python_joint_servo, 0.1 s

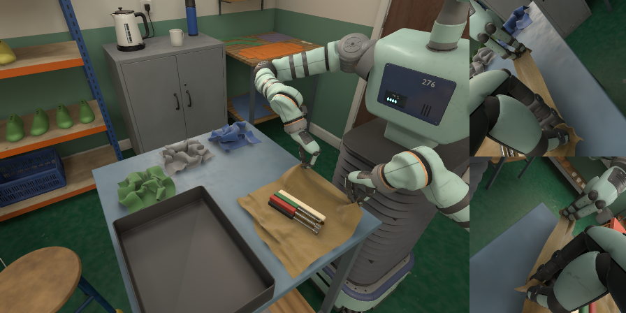R joints 61 57 -52 119 112 -74 -5, 394 -81 74, -4 0 -100, -5 100 1, 0, tips 13 25 103, 18 36 103, 3 35 104. L joints 41 42 -31 126 102 -98 16, 380 80 64, -4 0 -100, -14 99 0, 0, tips 13 -24 104, 17 -36 103, 5 -35 104. Torso joints 200. Base. Camera 904 330 576, -42 -68 -60, -85 53 -1
right.servo_j([1.058, 0.995, -0.916, 2.085, 1.955, -1.286, -0.089])
right.gripper.move(0.000)
right.move_thumb(0.013, 0.025, 0.103)
right.move_index(0.018, 0.036, 0.103)
right.move_middle(0.003, 0.035, 0.104)
left.servo_j([0.712, 0.727, -0.533, 2.191, 1.776, -1.719, 0.272])
left.gripper.move(0.000)
left.move_thumb(0.013, -0.024, 0.104)
left.move_index(0.017, -0.036, 0.103)
left.move_middle(0.005, -0.035, 0.104)
torso.move(0.200)
base.move(0.000, 0.000, 0.000)

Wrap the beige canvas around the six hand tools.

right.servo_j([1.104, 0.983, -0.913, 2.027, 2.040, -1.325, -0.118])
right.move_thumb(0.015, 0.042, 0.098)
right.move_index(0.016, 0.026, 0.098)
right.move_middle(0.004, 0.032, 0.101)
left.servo_j([0.752, 0.729, -0.527, 2.158, 1.816, -1.731, 0.282])
left.move_thumb(0.015, -0.041, 0.098)
left.move_index(0.016, -0.025, 0.097)
left.move_middle(0.004, -0.032, 0.101)
